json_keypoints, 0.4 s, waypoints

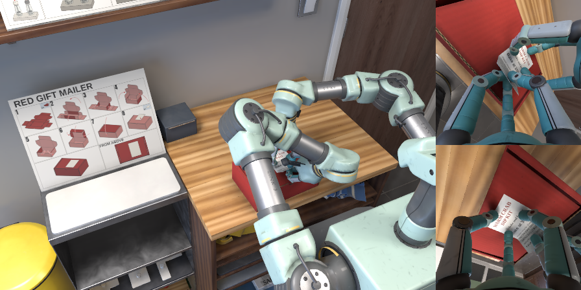R 505 -11 94, 2 0 -100, -100 -6 -2, 42, tips 0 -29 147, 25 14 146, -25 15 146. L 438 -17 100, 70 7 -71, 70 7 71, 0, tips 0 7 146, 6 -4 146, -5 -4 145. Base. Camera -223 509 981, 66 -28 -69, -40 -92 -1
{"right": {"points": [502.2, -11.7, 214.2, 535.7, -9.5, 94.9, 473.9, -13.0, 93.6], "thumb": [0.0, -28.7, 146.7], "index": [25.0, 14.5, 146.4], "middle": [-25.1, 14.8, 146.3]}, "left": {"points": [353.1, -25.1, 184.6, 444.6, -15.9, 106.9, 430.5, -17.2, 92.7], "thumb": [0.0, 6.8, 146.0], "index": [6.4, -4.1, 146.2], "middle": [-4.6, -4.4, 144.7]}, "base": [0.0, 0.0, 0.000]}

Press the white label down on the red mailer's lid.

{"right": {"points": [502.5, -11.8, 204.4, 535.6, -9.8, 84.9, 473.3, -13.4, 83.9], "thumb": [0.0, -29.7, 146.6], "index": [24.8, 14.5, 146.9], "middle": [-25.1, 14.6, 146.6]}, "left": {"points": [353.2, -25.3, 185.1, 447.2, -15.8, 109.9, 427.9, -17.7, 90.5], "thumb": [0.0, 10.4, 144.6], "index": [-12.6, 7.4, 132.2], "middle": [11.4, 7.1, 132.4]}, "base": [0.0, 0.0, 0.001]}
